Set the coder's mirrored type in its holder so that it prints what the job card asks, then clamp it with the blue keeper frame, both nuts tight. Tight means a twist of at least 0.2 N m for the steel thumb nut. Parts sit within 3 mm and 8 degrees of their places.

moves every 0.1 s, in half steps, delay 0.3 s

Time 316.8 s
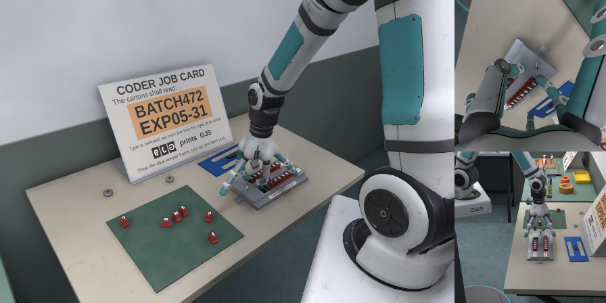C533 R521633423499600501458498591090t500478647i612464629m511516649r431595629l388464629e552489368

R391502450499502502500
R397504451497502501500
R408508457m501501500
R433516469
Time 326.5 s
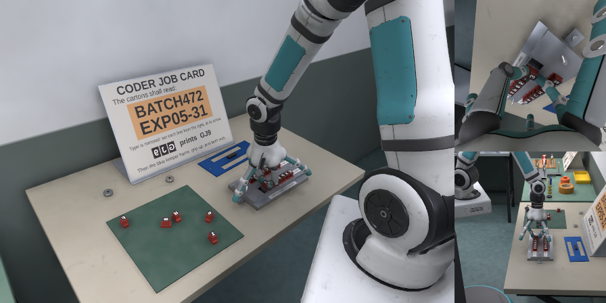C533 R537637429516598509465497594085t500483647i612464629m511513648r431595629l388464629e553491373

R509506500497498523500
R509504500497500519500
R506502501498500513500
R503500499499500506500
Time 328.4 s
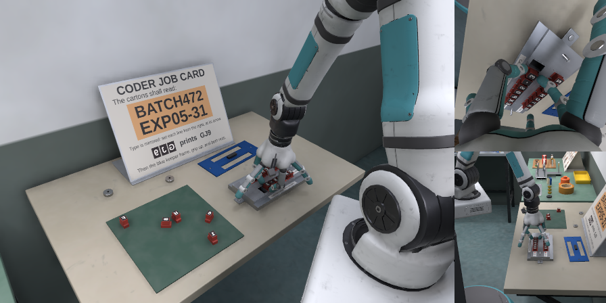C533 R539639430495600506466493594091t500478646i612464629m513517648r431595629l388464629e558491374

R500454500
R501452498
R503464499
R503478499
hold
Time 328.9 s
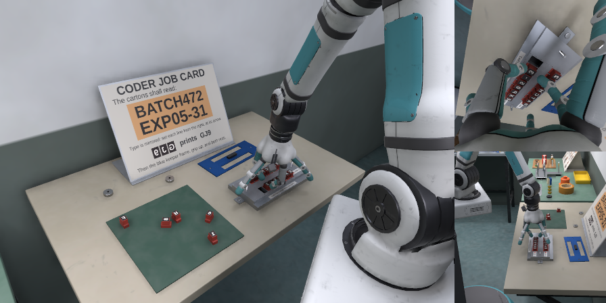C533 R539633430495600506466492594091t500478646i612464629m513517648r431595629l388464629e560488368

hold
R500500500
hold
hold
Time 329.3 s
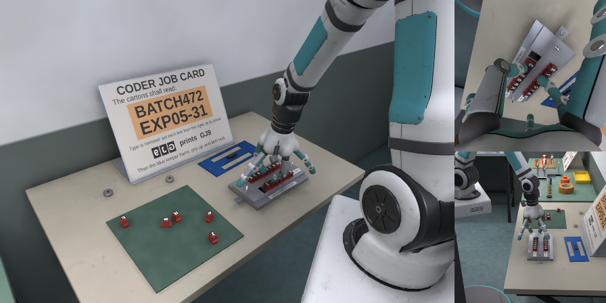C533 R539630429495600506466492594091t500478646i612464629m513517648r431595629l388464629e561487366

R479500474
R457504447498502499500
R439504425496504498500
R431506414496504498500
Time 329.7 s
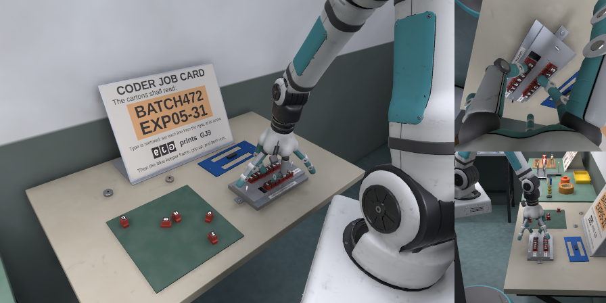C533 R536630426495600506466493594091t500478646i612464629m513517648r431595629l388464629e561487365

R427506408496502498500
R427506408495502497500
R427506408494504499500
R429508409496504500500
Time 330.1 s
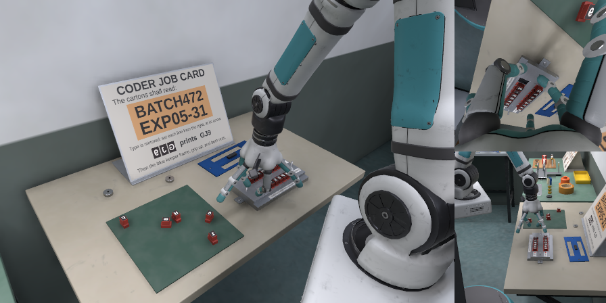C533 R523631410498600504468495595091t500478646i612464629m513517648r431595629l388464629e556485358

R432510415496502500500
R441512424494502499500
R458518446
R475524470497502501500
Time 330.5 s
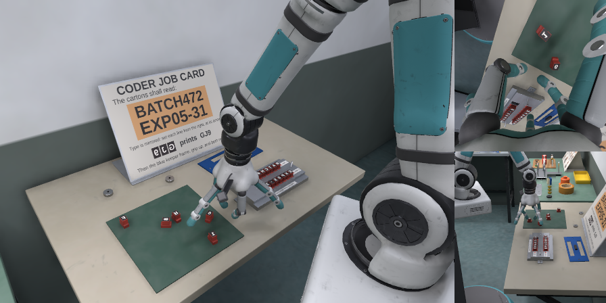C533 R507633391500600502470498595091t500478646i612464629m513517648r431595629l388464629e550485353

R490516488
hold
hold
hold
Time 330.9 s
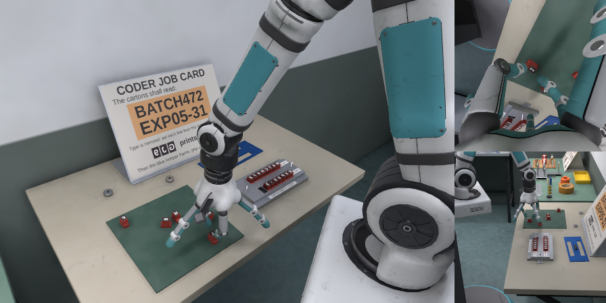C533 R501637383501600500471500596091t500478646i612464629m513517648r431595629l388464629e544487354

hold
hold
hold
hold
hold
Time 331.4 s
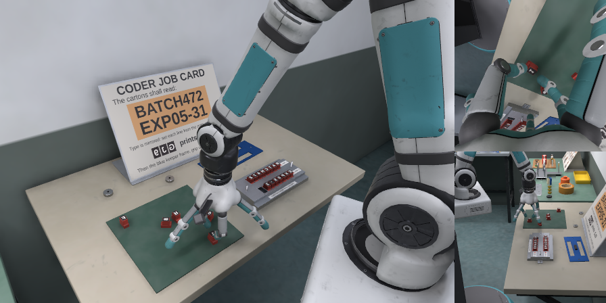C533 R501637383500600500471500596091t500478646i612464629m513517648r431595629l388464629e544487354

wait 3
R502508501
R504516502
R504520502
R502518501
R500514500
hold
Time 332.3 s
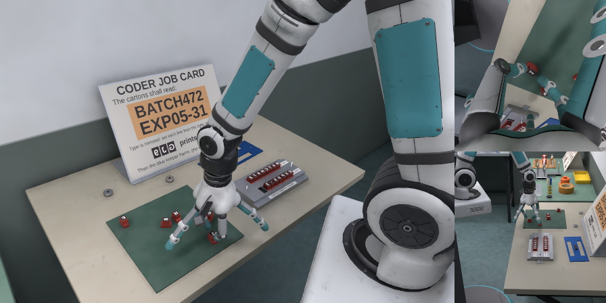C533 R501640383500600500471500596091t500478646i612464629m513517648r431595629l388464629e542488355

R502500501
hold
hold
hold
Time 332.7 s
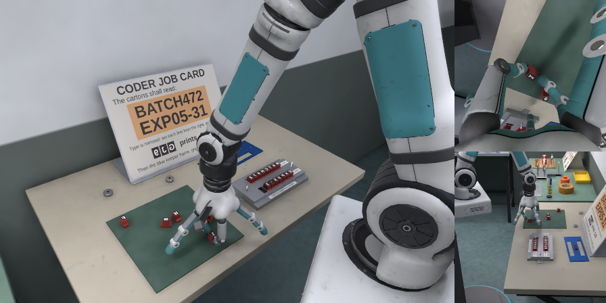C533 R501642383500600500471500596091t500478646i612464629m513517648r431595629l388464629e540489357

Rt500503500m499499500
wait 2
Rt500503500m499499500
Rm499499500
Rt500503500m499499500
Rm499499500
Rt500501500m499498500
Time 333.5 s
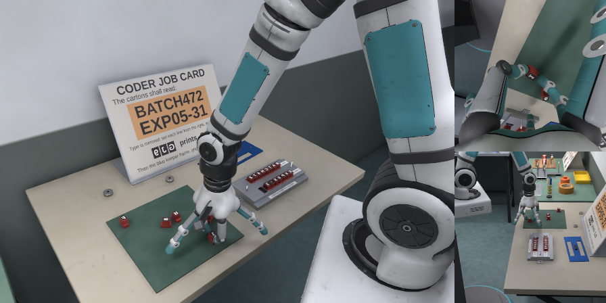C533 R501642383500600500471500596088t500482647i612464629m512516648r431595629l388464629e540489357

hold
hold
Rm499498500
hold
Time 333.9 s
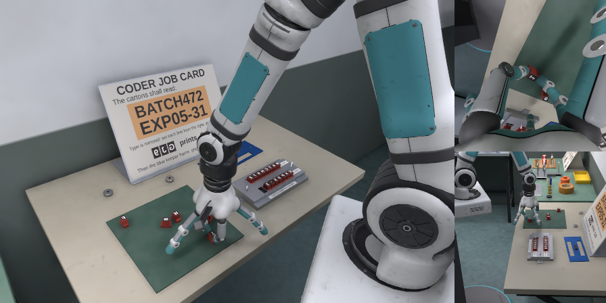C533 R501642383500600500471500596085t500484647i612464629m511515648r431595629l388464629e540489357

hold
R503496499m498497499
R503478499m498497498
R504456502m498497498
R513446515501500498500t500501500m498497498
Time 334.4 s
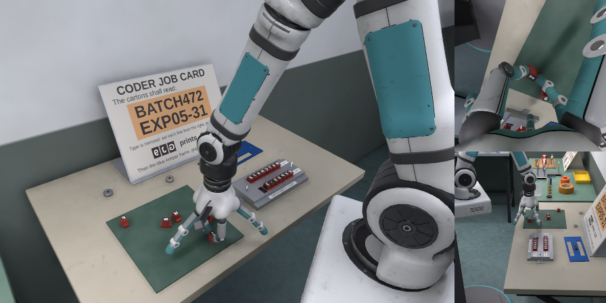C533 R501642383500600500471500596085t500483647i612464629m510514649r431595629l388464629e540489356

R525450530500498496500t500502500m498497498
R542466554502496492500
R557482575503496490500
R564494587502494487500
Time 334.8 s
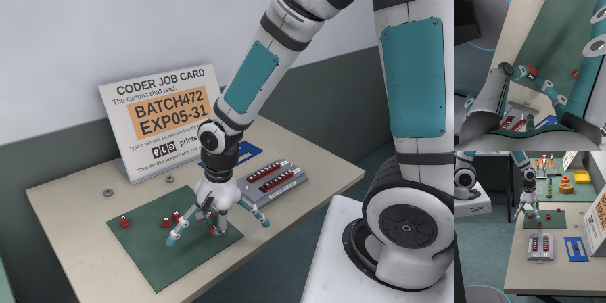C533 R502633385501600500471500596084t500483647i612464629m509513648r431595629l388464629e549485352

R568498592503494486500
R570500593504494487500
R570500593504494487500
R567504586504494488500
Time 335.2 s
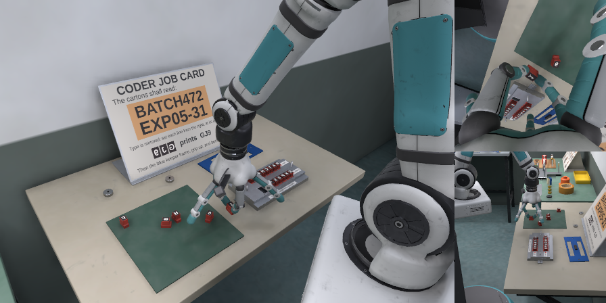C533 R515630401508600501467501594084t500483648i612464629m509513648r431595629l388464629e551486357

R559506576504494488500
R544512555503496490500
R527516536
R512512517502498496500
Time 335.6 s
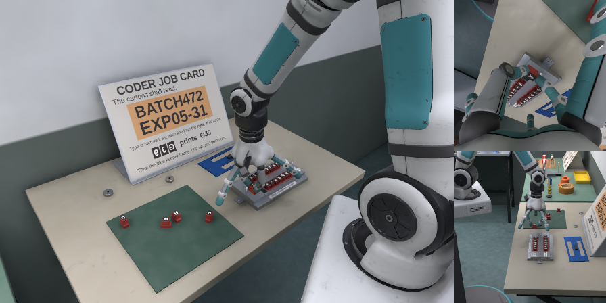C533 R529630420516599503463503593084t500483648i612464629m509513648r431595629l388464629e552489366

R504504504
hold
hold
hold
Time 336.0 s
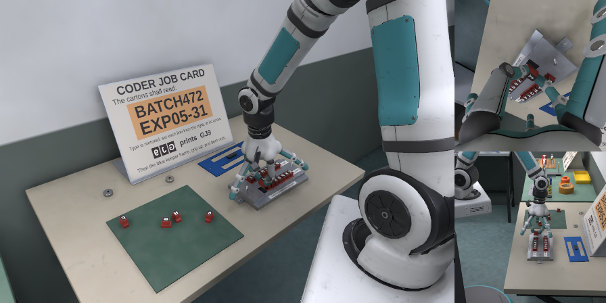C533 R534633427520598504462504592084t500483648i612464629m509513648r431595629l388464629e552491370

hold
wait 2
R501498498496498498500
R501500498491496496500
R501506498493496496500
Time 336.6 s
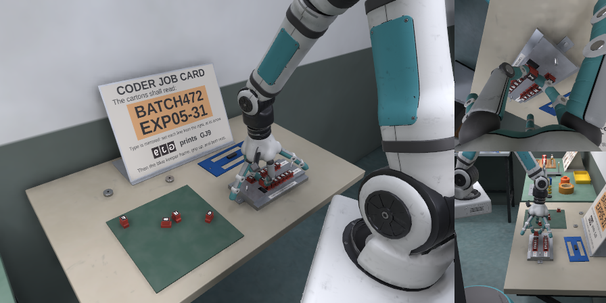C533 R534633427520598505462503592084t500483648i612464629m509513648r431595629l388464629e552490370

R501510498
R503512499
R503512499
R500510500
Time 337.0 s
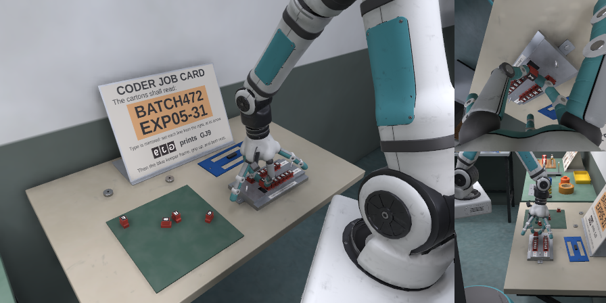C533 R534634427522598501460508591084t500483648i612464629m509513648r431595629l388464629e550492372

R500506500
R501502498
hold
R499498497
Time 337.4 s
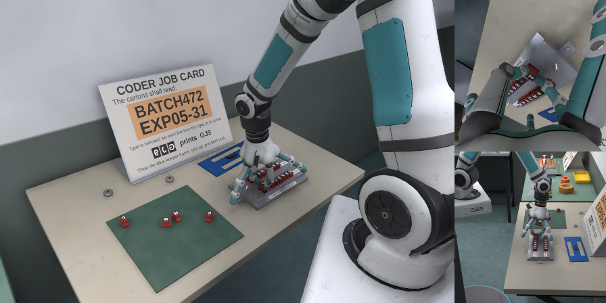C533 R534637427522598501460508591084t500483648i612464629m509513648r431595629l388464629e549493374

hold
hold
R500500500
hold
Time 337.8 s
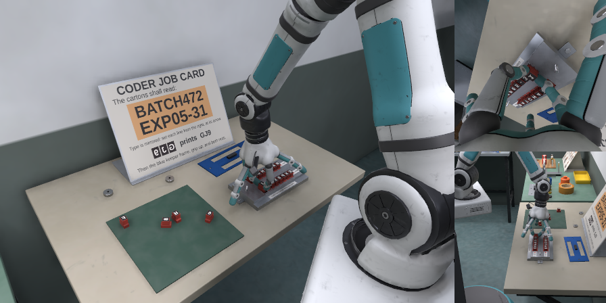C533 R534637427522598501460508591084t500483648i612464629m509513648r431595629l388464629e549493374

R500500500
R500502500
R502502501
hold
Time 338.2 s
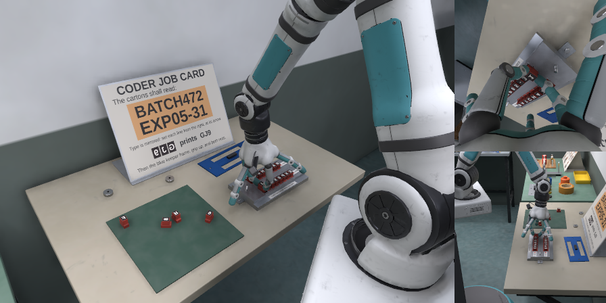C533 R534637427522598501460508591084t500483648i612464629m509513648r431595629l388464629e549493374

hold
R500500500
hold
hold
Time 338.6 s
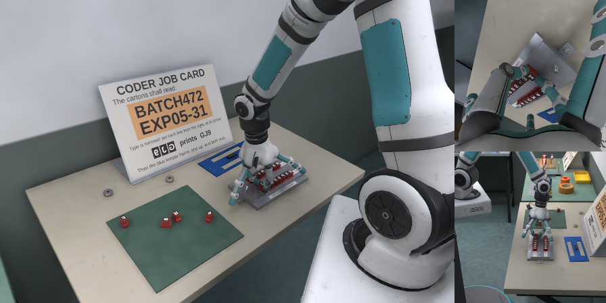C533 R534637427522598501460508591084t500483648i612464629m509513648r431595629l388464629e549493375

R503500499498500504500
R504504500498500508500
R509506500497498516500
R509506500497498523500
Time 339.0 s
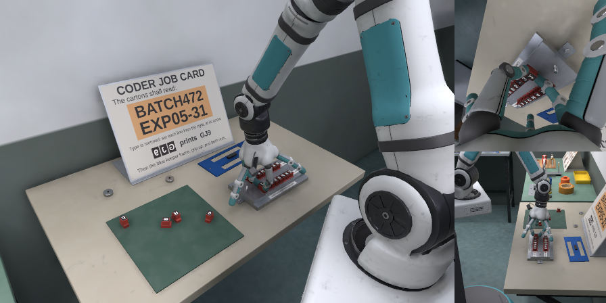C533 R534637427521598500460508591084t500483648i612464629m509513648r431595629l388464629e549493375

R509504500497500523500
R508504502497500521500
R506502501498500513500
R503500499499500506500
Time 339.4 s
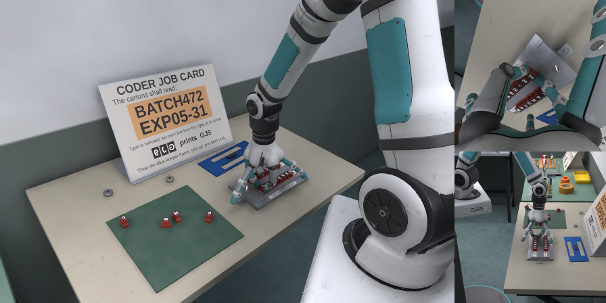C533 R535639427507600499458504591084t500483648i612464629m509513648r431595629l388464629e553492375

R501500498t500500499m499498500
hold
Rt500499499
Rt500501499
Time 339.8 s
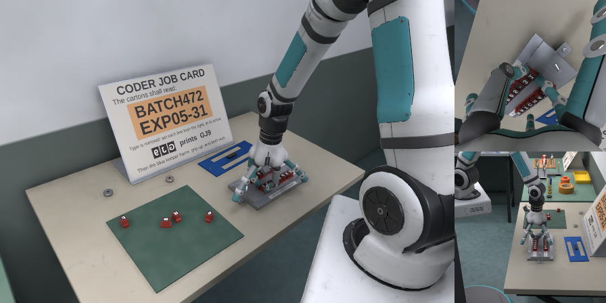C533 R535639427501600497458503591084t500483648i612464629m509513648r431595629l388464629e555492376

Rt500503498
Rt500498499m501501500
Rt500498499
hold
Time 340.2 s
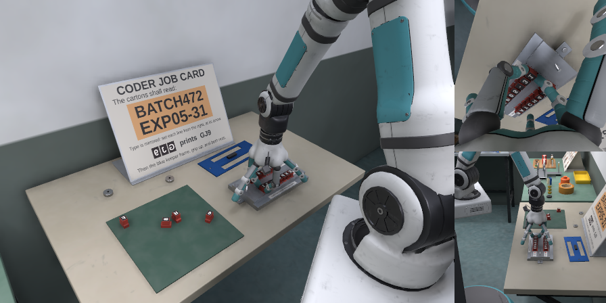C533 R535639427501600498458503591084t500482647i612464629m508512648r431595629l388464629e555492376

Rt500496501m501502501
Rt500497501m502502500
Rt500498501
Rm502502501
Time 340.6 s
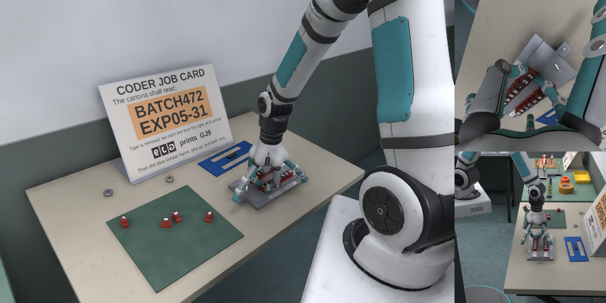C533 R535639427501600497458503591086t500479646i612464629m509513648r431595629l388464629e555492376

Rm501501501
Rm500500501
Rm500499500
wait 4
R502500496m500501500
hold
hold
Rm500499500
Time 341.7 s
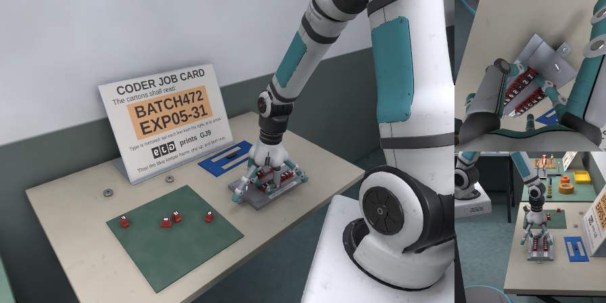C533 R535639427501600497458503591088t500477647i612464629m509513647r431595629l388464629e555492376

hold
R501498498m500498500
R496480496500498500500
R488456492500494500500m501498500
R458460477502482501500m502501500
R422480459502470501500m501501500
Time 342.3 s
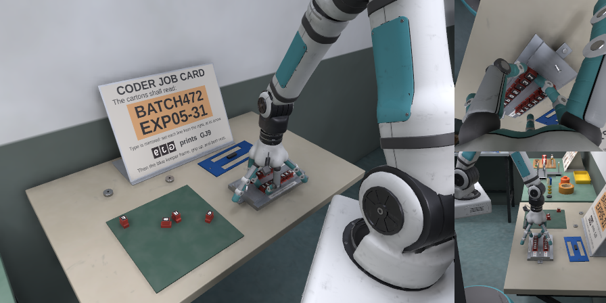C533 R535638427501600497457503590088t500477647i612464629m509513647r431595629l388464629e555492374

R397494447500460500500m501502500
R388500442499456502500
R384502441501454503500m501502500
R384502441501454503500
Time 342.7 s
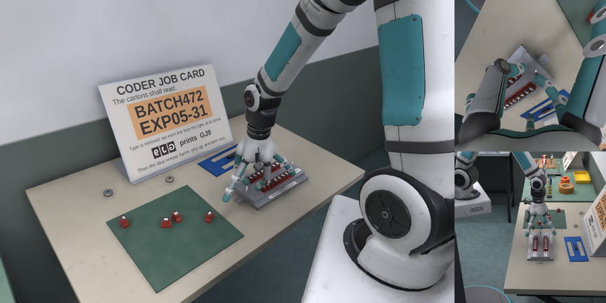C533 R520632419501600499440502580088t500477647i612464629m510513647r431595629l388464629e551489367

R384500441499454502500
R384500441499456502500m501502500
R388504442501458503500
R397506447500458504500
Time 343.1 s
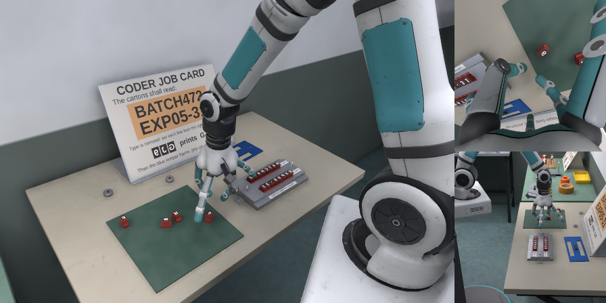C533 R495633407502600500417501555090t500477647i612464629m511515647r431595629l388464629e541491363

R422514459498468504500
R451522473499480502500
R477518488499490502500
hold
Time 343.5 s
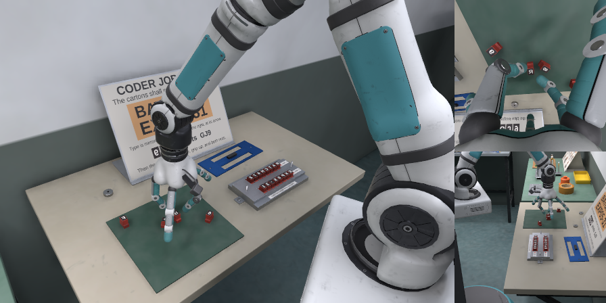C533 R473635395501600500404501530091t500477647i612464629m512516647r431595629l388464629e530495361

hold
hold
hold
hold
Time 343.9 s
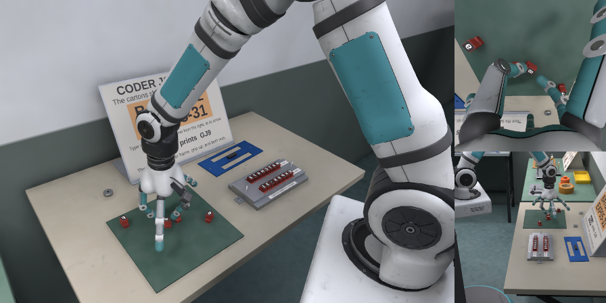C533 R470637394500600500403500525091t500477647i612464629m512516647r431595629l388464629e527497361

R501498503
hold
hold
hold
hold
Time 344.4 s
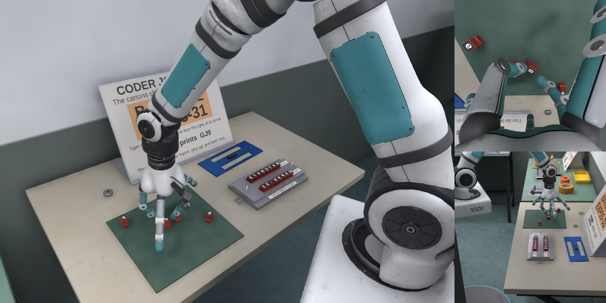C533 R470637394500600500403500525091t500477647i612464629m512516647r431595629l388464629e527497361

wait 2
R504506502
R504514502500498500500
R502518501
R502518501
R503514499
R503506499
